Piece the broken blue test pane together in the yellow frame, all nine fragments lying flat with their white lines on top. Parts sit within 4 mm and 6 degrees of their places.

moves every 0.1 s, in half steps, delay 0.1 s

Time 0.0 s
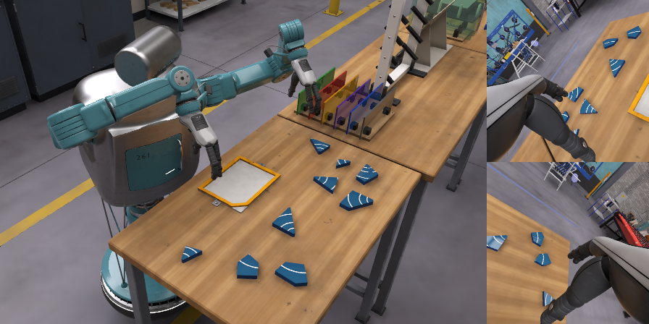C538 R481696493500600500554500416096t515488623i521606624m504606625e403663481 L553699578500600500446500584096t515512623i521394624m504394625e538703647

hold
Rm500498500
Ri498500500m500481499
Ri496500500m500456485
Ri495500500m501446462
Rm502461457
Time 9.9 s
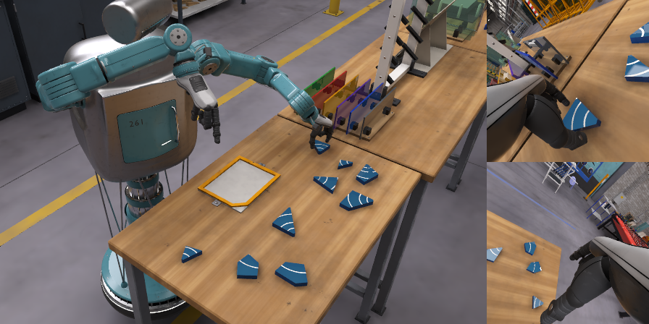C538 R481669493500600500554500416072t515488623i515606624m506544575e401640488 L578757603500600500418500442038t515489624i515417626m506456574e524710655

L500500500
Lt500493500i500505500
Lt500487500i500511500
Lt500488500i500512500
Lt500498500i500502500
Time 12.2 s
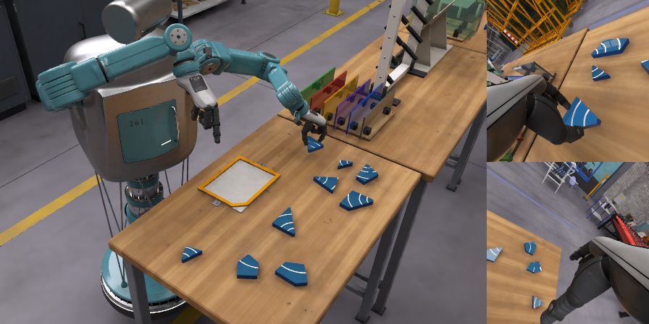C538 R481669493500600500554500416072t515488623i515606624m506544575e401639488 L567747590501600500403501474023t515479624i515427625m506455563e527706655

L418500400499576502500e530466478
L416500397499578502500e537460469
L416502397499578502500e531486459
L418500398498576501500e516530453
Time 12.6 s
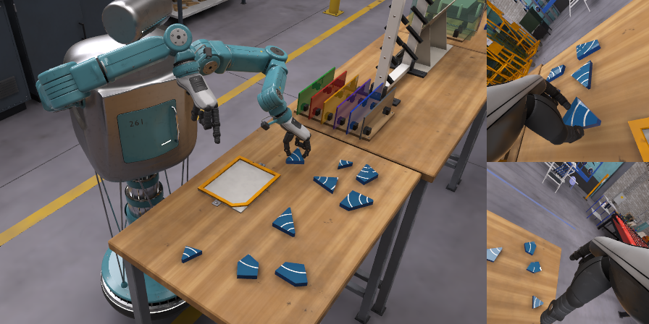C538 R481669493500600500554500416072t515488623i515606624m506544575e401640488 L551747569500600501404500528023t515479624i515427625m506455563e533699650

L416500397498578501500
L416500397499580502500
L416500397499582502500
L414500398498586501500
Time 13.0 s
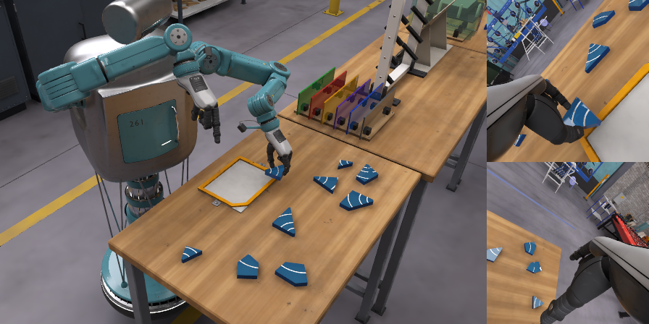C538 R481669493500600500554500416072t515488623i515606624m506544575e401640488 L534747549501600502433499574023t515479624i515427625m506455563e535708639

L415500409498592501500
L419498421499596502500
L427498436499598502500
L434498450499598504500
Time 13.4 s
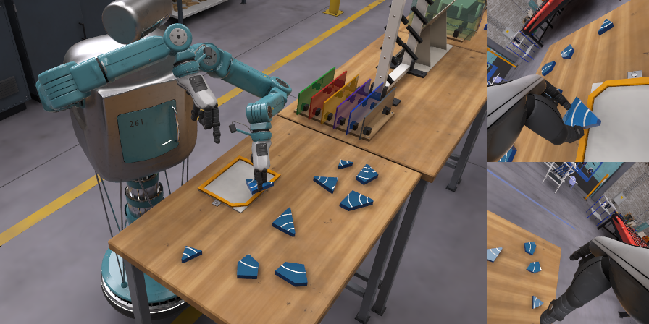C538 R481669493500600500554500416072t515488623i515606624m506544575e401640488 L517747531501600502493498600023t515479624i515427625m506455563e535716624

L441500467499598504500
L447500482498598501500
L456498499498596501500
L464498516499596502500
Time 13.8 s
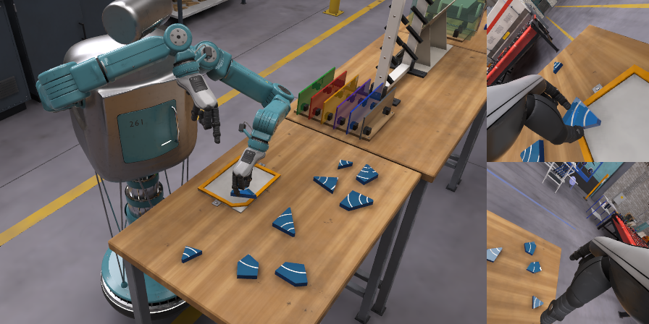C538 R481669493500600500554500416072t515488623i515606624m506544575e401640488 L505747525501600500559499581023t515479624i515427625m506455563e536717611

L472498531499598502500
L476500543500598500500
L480500552500596500500
L483500557502596501500
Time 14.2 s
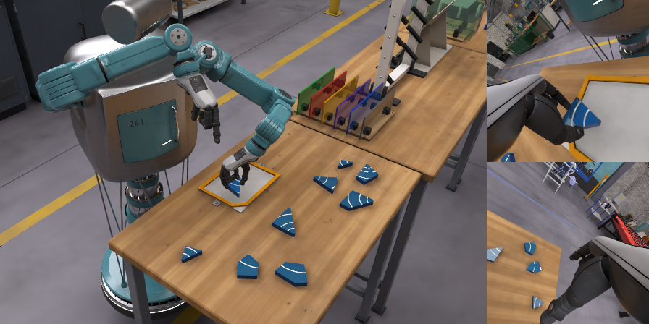C538 R481669493500600500554500416072t515488623i515606624m506544575e401640488 L499747532500600500597500524023t515479624i515427625m506455563e536716603

L484500558502596501500
L485498556502596499500e508472467
L484500554501590498500e518452470
L487500550501580498500e519448472
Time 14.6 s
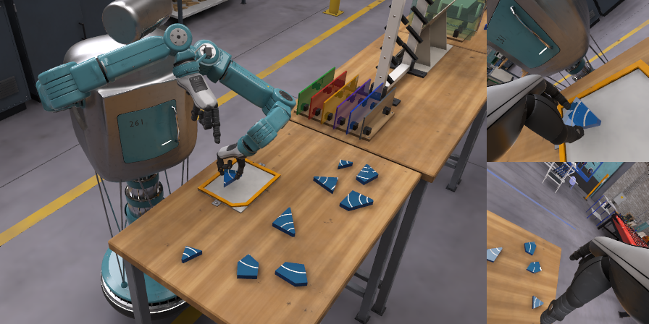C538 R481669493500600500554500416072t515488623i515606624m506544575e401640488 L495747544500600500590500457023t515479624i515427625m506455563e536714596

L489504543502568501500e512456474
L491506535502556501500e509464478
L492514525502542501500e505474483
L495520517501530498500e502484486
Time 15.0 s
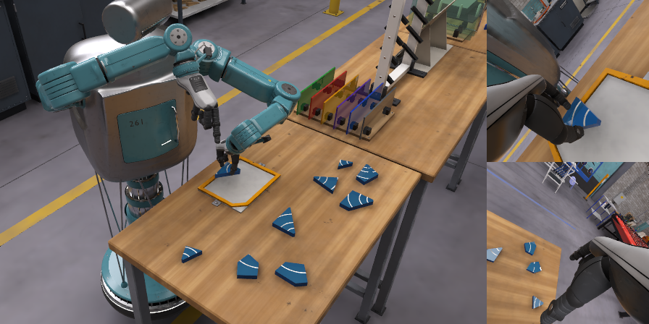C538 R481669493500600500554500416072t515488623i515606624m506544575e401639488 L493748552500600500562500421023t515479624i515427625m506455563e539704591

L497514510500516500500e500490494
hold
L502500501
hold
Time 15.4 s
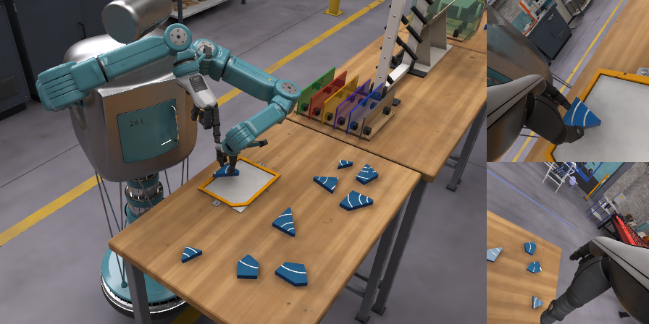C538 R481669493500600500554500416072t515488623i515606624m506544575e401639488 L492751554500600500553500415023t515479624i515427625m506455563e540702590

hold
L500500500
L499502502e502494499
L499506502e504488499
L499508502e504488499
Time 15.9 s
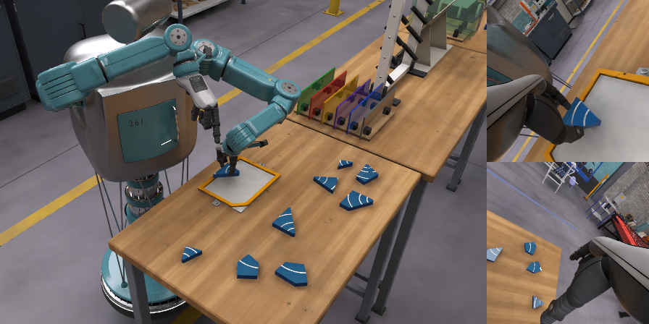C538 R481669493500600500554500416072t515488623i515606624m506544575e401639488 L493751554500600500554500416023t515479624i515427625m506455563e540702590

L500510500e502494499
L502510501
L500510500
L500510500
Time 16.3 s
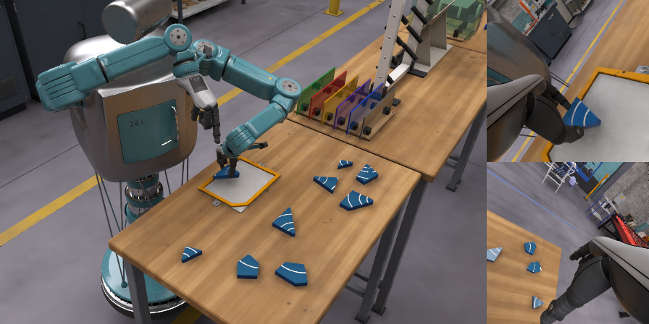C538 R481669493500600500554500416072t515488623i515606624m506544575e401640488 L493753554500600500554500416023t515479624i515427625m506455563e540700590

L498510501
L498508501
L497506503
L498506501
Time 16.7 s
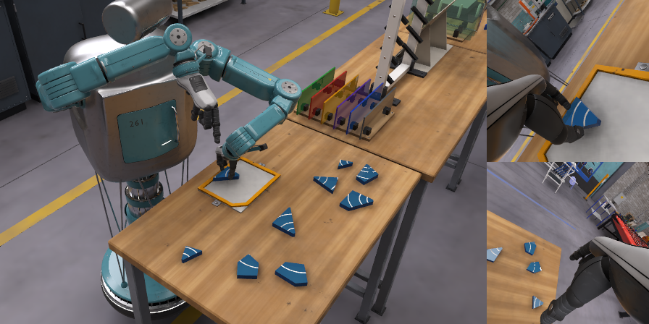C538 R481669493500600500554500416072t515488623i515606624m506544575e401640488 L492755555500600500554501416023t515479624i515427625m506455563e540701590

hold
hold
L500500500
hold
hold
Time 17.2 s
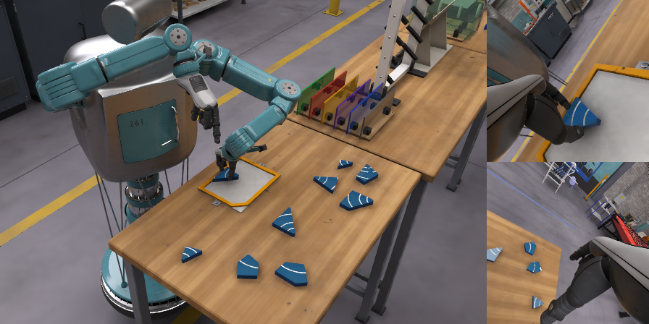C538 R481669493500600500554500416072t515488623i515606624m506544575e401640488 L492756555500600500554500416023t515479624i515427625m506455563e540702590

hold
Lt501490498i501509498
Lt500497500i500503500
Lt500501500i500499500
Lt500501500i500499500
Lt500502500i500499500
Lt500502500i500498500
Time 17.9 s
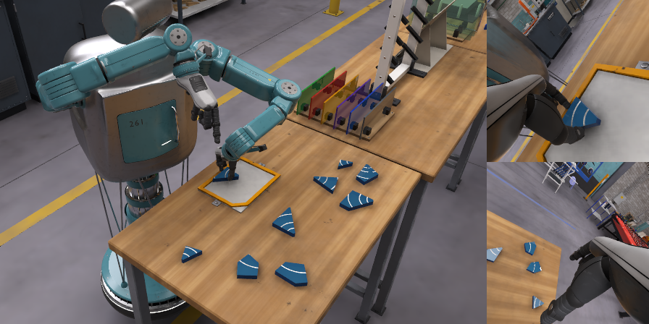C538 R481669493500600500554500416072t515488623i515606624m506544575e401640488 L492756555500600500554500416026t515481624i515424625m506455563e540702590

Lt500503500i500498500
Lm500500501
Lm500501505
Lm500502507
Lm500501507
Lm500500506
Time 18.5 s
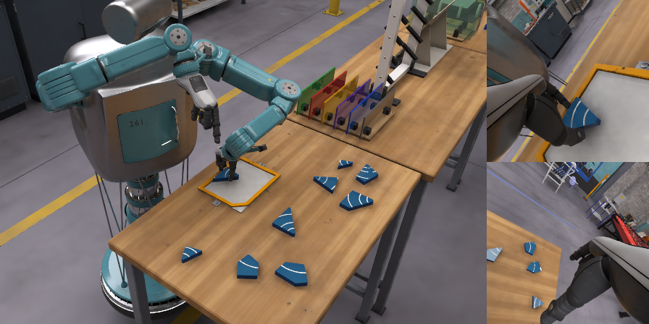C538 R481669493500600500554500416072t515488623i515606624m506544575e401640488 L492756555500600500554500416029t515483624i515423625m506456567e540702590

L499498502
L502482501500498500500m500500503
L507466498500494500500t500503500i500498500
L528464492501476498500t500508500i500492500
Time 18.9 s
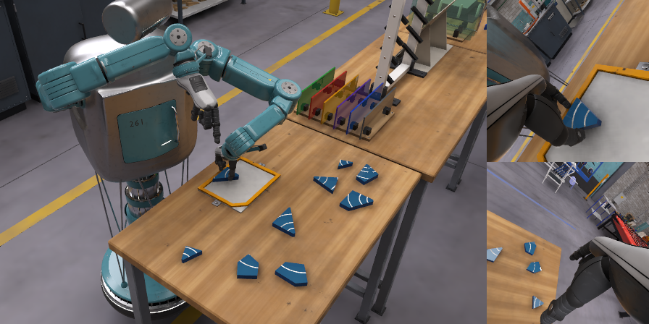C538 R481669493500600500554500416072t515488623i515606624m506544575e401640488 L492755555500600500554500416029t515483624i515423625m506457573e540701590

L550472486500454500500t500512500i500488500
L573484480500434500500i500491500
L589492477500424500500
L600498474500414500500e514476569
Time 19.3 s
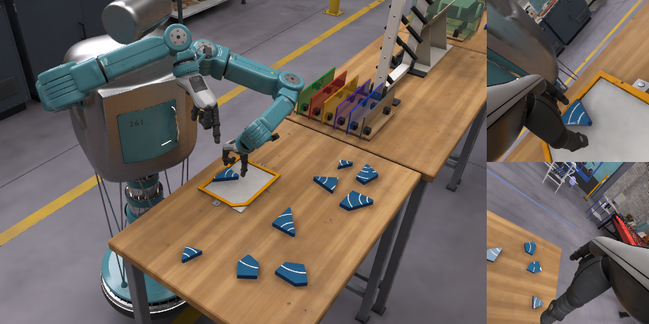C538 R481669493500600500554500416072t515488623i515606624m506544575e401640488 L501749552500600500576500435045t515494625i515412626m506457574e543697598

L607500472500406500500
L611500471499402498500
L613500472499402498500
L611500471498402499500
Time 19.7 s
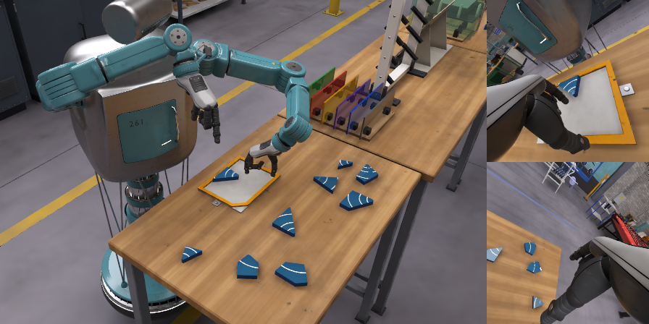C538 R481669493500600500554500416072t515488623i515606624m506544575e401640488 L523748547500600501600500496047t515496624i515411625m506457574e545693611

L611500471498402499500
L611500471501402498500e499486529
L611500471501402498500e499486523
L610500469499402498500e499492518
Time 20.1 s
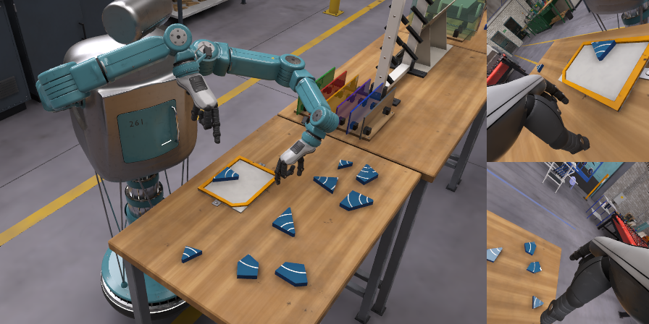C538 R481669493500600500554500416072t515488623i515606624m506544575e401639488 L547748541500600501579500562047t515496624i515411625m506457574e545691619

L610502469499402498500e500496508
L610502469499402498500e503490497
L607500470499404498500e503492489
L601500470499410498500
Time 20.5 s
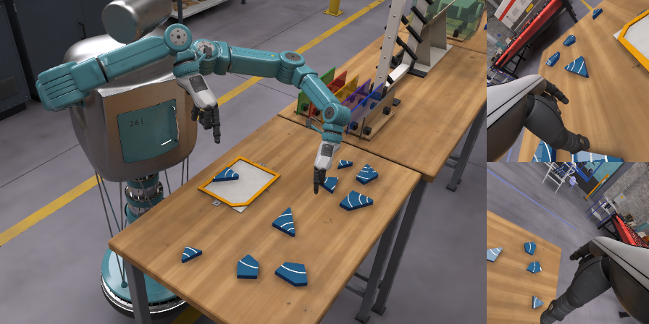C538 R481669493500600500554500416072t515488623i515606624m506544575e401639488 L570748535500600501520499598047t515496624i515411625m506457574e545689620

L592500474499418498500
L578502476499428498500
L565506480499440498500
L548512481499456498500
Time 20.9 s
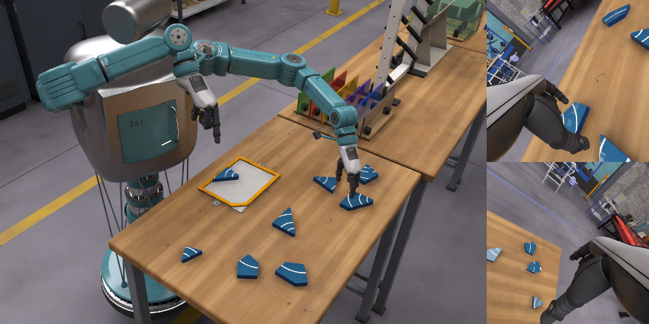C538 R481669493500600500554500416072t515488623i515606624m506544575e401640488 L590748531499600500461499592047t515496624i515411625m506457574e546689614

L531518487501470498500
L515514492501484498500
hold
hold
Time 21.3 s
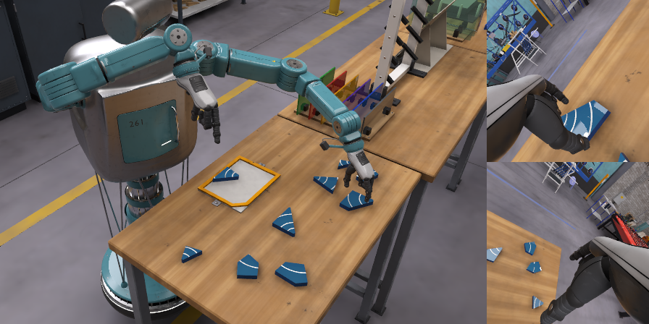C538 R481669493500600500554500416072t515488623i515606624m506544575e401640488 L597751528500600500440500580047t515496624i515411625m506457574e546691608

hold
hold
L500510500
L500518500
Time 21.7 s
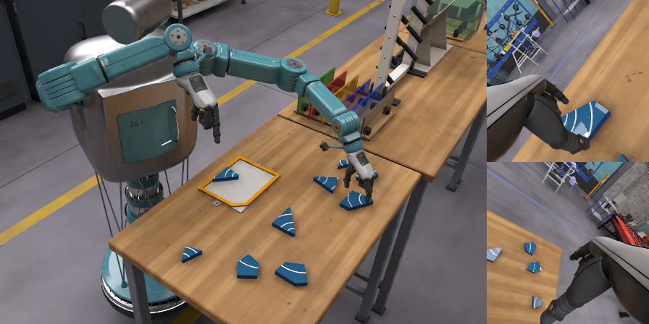C538 R481669493500600500554500416072t515488623i515606624m506544575e401640488 L597751528500600500440500580047t515496624i515411625m506457574e546691608

L498524499
L499524498
L500522500
L500518500
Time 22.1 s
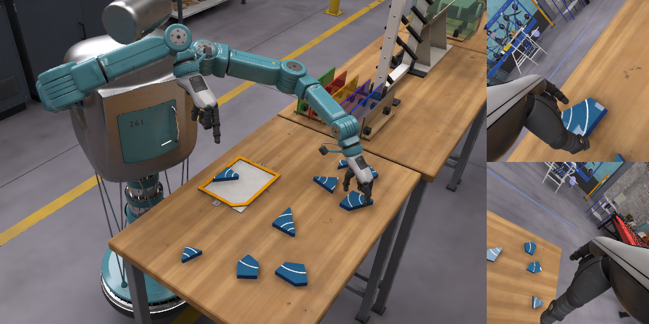C538 R481669493500600500554500416072t515488623i515606624m506544575e401640488 L597755528500600500440500580047t515496624i515411625m506457574e546692608

hold
hold
hold
Lt500495500i500505500
L500500500t500489500i500511500
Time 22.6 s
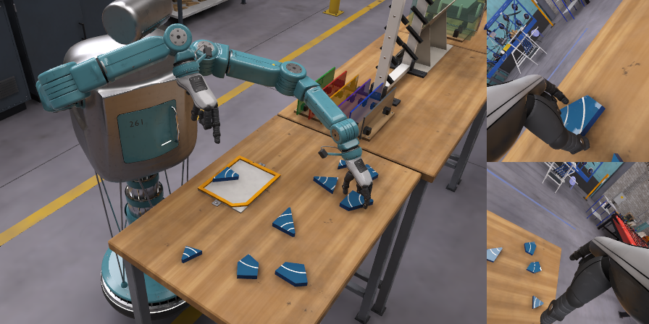C538 R481669493500600500554500416072t515488623i515606624m506544575e401640488 L597758528500600500440500580047t515496624i515411625m506457574e545693607

Lt500493500i500506500
Lt500496500i500503500m500500499
Lt501492500i501507500m500500497
Lt501488499i501512499
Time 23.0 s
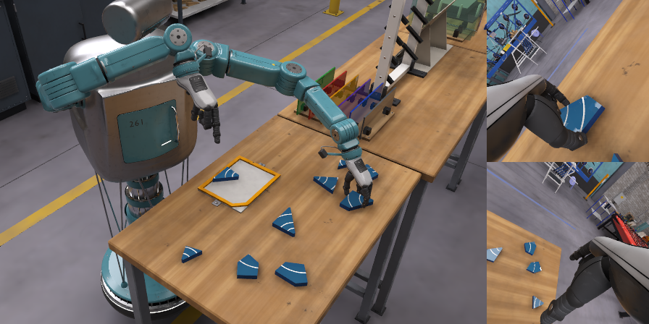C538 R481669493500600500554500416072t515488623i515606624m506544575e401640488 L597758528500600500440500580037t515489625i515418626m506457574e545693607

Lt501488499m500500497
Lt501486498i501513498m500500497
Li501514498m500500497
Lm500500497
Lt500486499m500500497
L500496500
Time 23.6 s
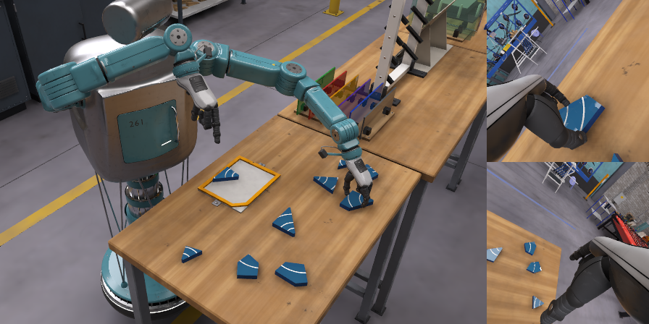C538 R481669493500600500554500416072t515488623i515606624m506544575e401640488 L597758528500600500440500580035t515488624i515419625m506457568e545693607

L500482500i501513499m500500497
L498464501500504500500
L486452506500520500500
L467452511500538500500m500499498e506476529
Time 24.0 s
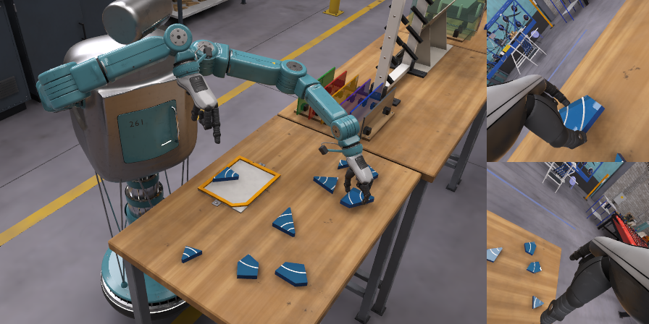C538 R481669493500600500554500416072t515488623i515606624m506544575e401640488 L597753528500600500442500581035t515488625i515419625m506457564e546692608

L451466516500556500500
L437482521502572501500
L428496524501586502500
L422498524499594502500
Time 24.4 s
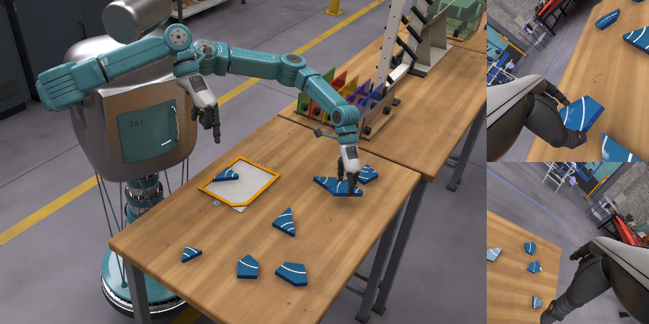C538 R481669493500600500554500416072t515488623i515606624m506544575e401640488 L586747532501600501481499598035t515488625i515419625m506456563e546689615

L417500527499596502500
L415500526499598502500
L417500527501598502500e500504479
L417500527501598502500e500502473
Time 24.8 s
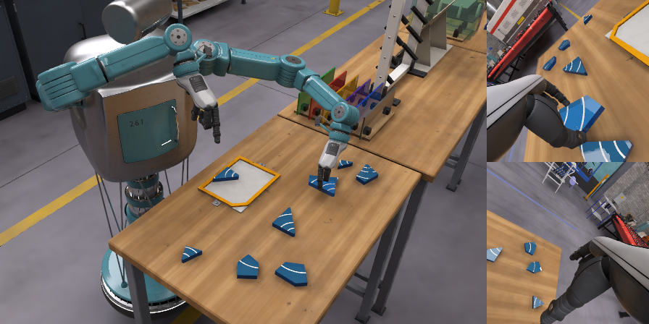C538 R481669493500600500554500416072t515488623i515606624m506544575e401640488 L569747537501600500548500588035t515488625i515419625m506456563e546691616

L417498527502598501500e501502471
L415500526502598501500e499506468
L415500526501598502500e500506466
L415500524501598502500e498506466
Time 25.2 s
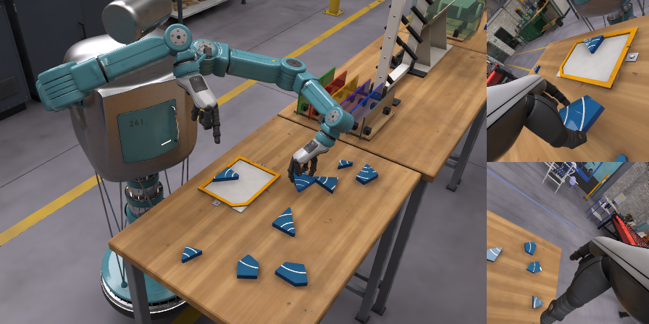C538 R481669493500600500554500416072t515488623i515606624m506544575e401640488 L552747542501600500593499537035t515488625i515419625m506456563e546692612

L417500527502598501500e498506466
L418500527502596501500e496508465
L423500525502590501500e496504472
L430502523502582501500
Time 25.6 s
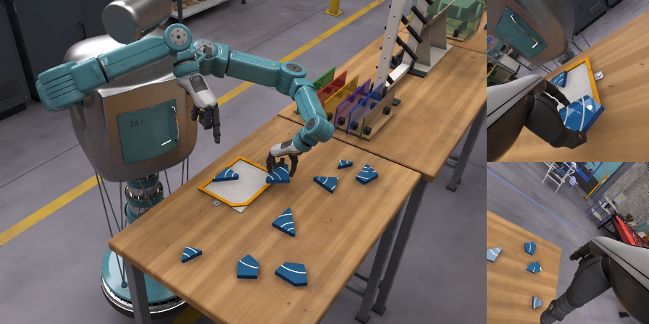C538 R481669493500600500554500416072t515488623i515606624m506544575e401639488 L535747548500600499595500469035t515488625i515419625m506456563e545693606

L440504519502570501500
L451506516502558501500e497500476
L463514512502542501500e498494479
L475520507502528501500e498498485
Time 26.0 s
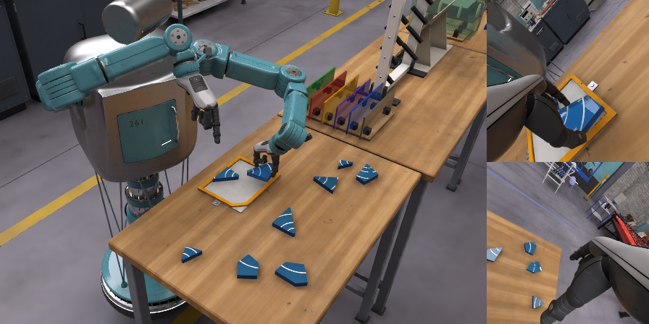C538 R481669493500600500554500416072t515488623i515606624m506544575e401640488 L524748551500600500570500429035t515488625i515419625m506456563e545694600

L486514504500514500500e499502491
hold
hold
hold
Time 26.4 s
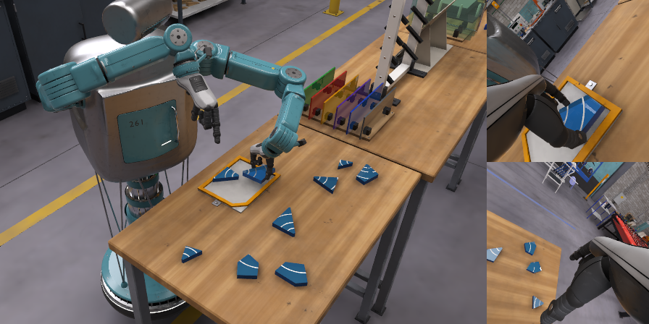C538 R481669493500600500554500416072t515488623i515606624m506544575e401640488 L521751552500600500564500423035t515488625i515419625m506456563e544693598

hold
L500500500
L499502502
L499506502
L500508500
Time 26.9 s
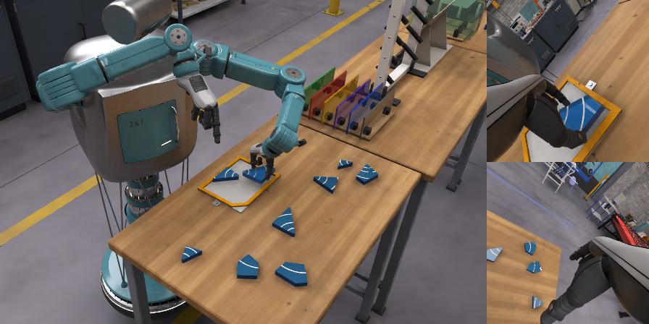C538 R481669493500600500554500416072t515488623i515606624m506544575e401640488 L521751552500600500564500423035t515488625i515419625m506456563e544693599

L500510500
L500510500
L500510500
L500510500
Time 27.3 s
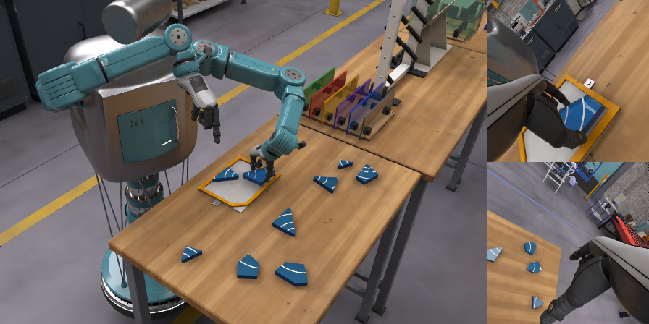C538 R481669493500600500554500416072t515488623i515606624m506544575e401640488 L521753552500600500564500423035t515488625i515419625m506456563e544694598

L500508500
L502506501
L504506501t502487498m500499500
L504504501
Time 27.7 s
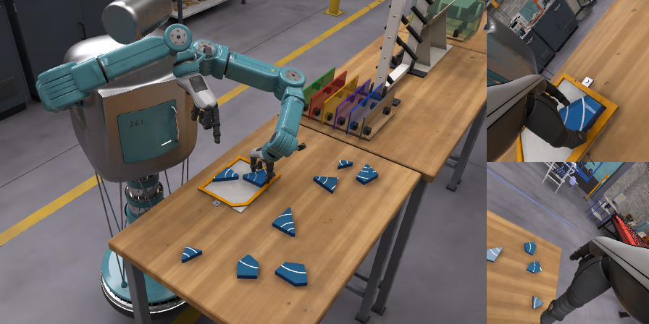C538 R481669493500600500554500416072t515488623i515606624m506544575e401640488 L521755552500600500564500423035t515488625i515419625m506456563e544695598

L502502501
hold
L500500500
hold
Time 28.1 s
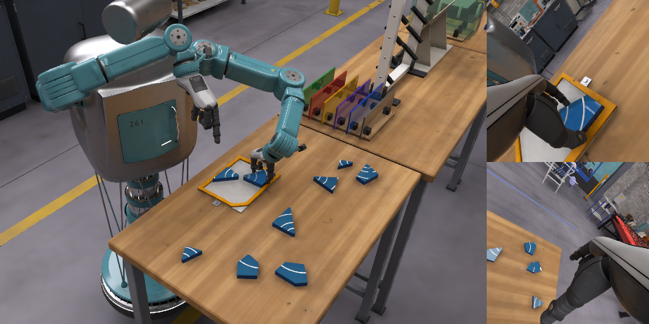C538 R481669493500600500554500416072t515488623i515606624m506544575e401640488 L522756552500600500564500423036t515488624i515419625m506455563e544695598

hold
L500500500t500493500i500507500
Lt500501500i500501500
Li500499500
Lt500501500i500498500
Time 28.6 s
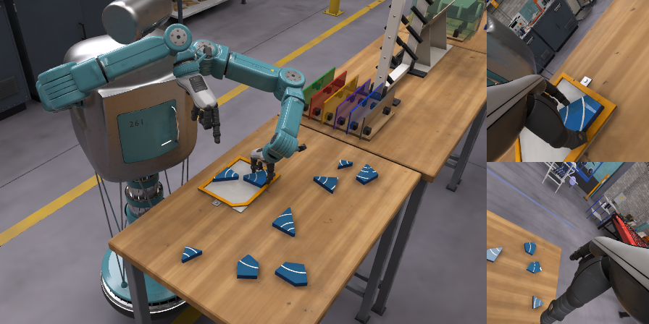C538 R481669493500600500554500416072t515488623i515606624m506544575e401640488 L522756552500600500564500423037t515489624i515418626m506455563e544696598

Lt500501500i500498500
L500496500t500502500i500498500
L500482500
L501468498500494500500t500502500m500501502
L503464489500478500500t500501500m500501506
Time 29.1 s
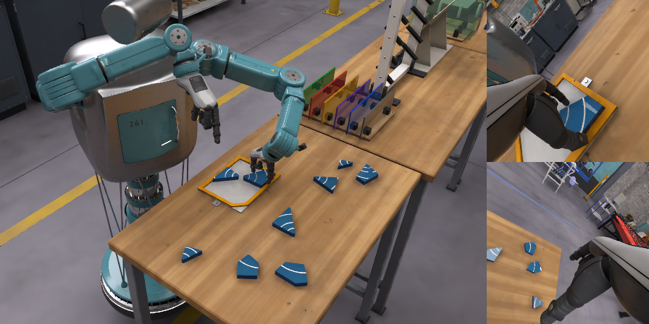C538 R481669493500600500554500416072t515488623i515606624m506544575e401640488 L522754552500600500564500423041t515491624i515415626m506455563e544695599

L508470481502458501500m500502507
L511482472500440500500m500501507
L512494466500428500500m500500505e503492518
L514498462499418502500m500500504
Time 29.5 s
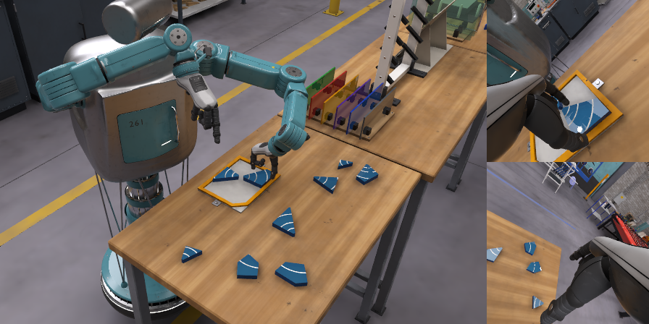C538 R481669493500600500554500416072t515488623i515606624m506544575e401640488 L523748549501600500582500443041t515492624i515415626m506457570e545693600

L515498458500410500500
L515500458498408499500m500500501
L515500457498406499500
L515502457498406499500e504492543
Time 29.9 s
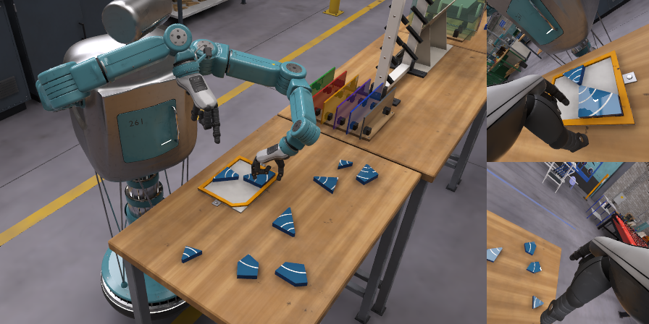C538 R481669493500600500554500416072t515488623i515606624m506544575e401639488 L526748540500600501600500502041t515492624i515415626m506457574e545693606

L515500457498406499500e504486543
L515500457498406499500
L513500458498406501500
L513500458498408499500t500499500
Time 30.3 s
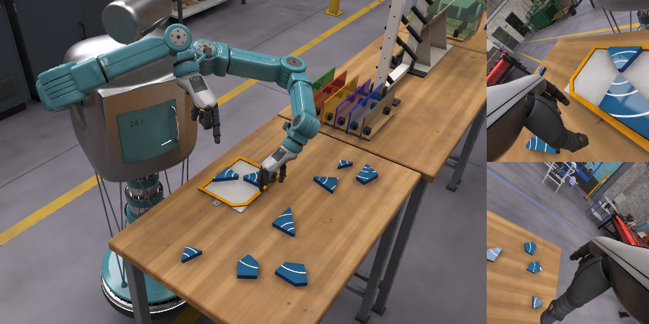C538 R481669493500600500554500416072t515488623i515606624m506544575e401640488 L529748531500600501577499564041t515492624i515415626m506457574e546691614

L513500458498410499500
L513500458498412499500
L512500462498414499500
L510500459499412498500e497522470
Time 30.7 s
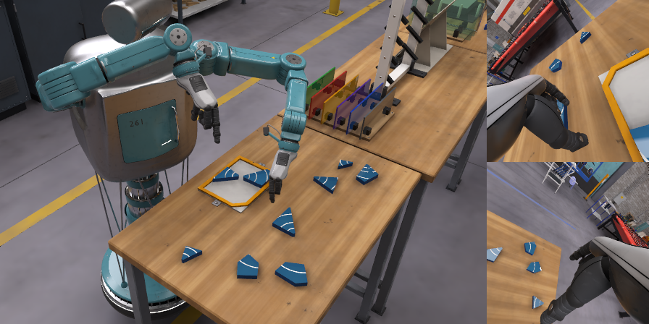C538 R481669493500600500554500416072t515488623i515606624m506544575e401640488 L533748523499600501522499598041t515492624i515415626m506457574e546690616

L511500455499408498500
L514500454499406498500
L516498455499406498500
L515500458499412498500
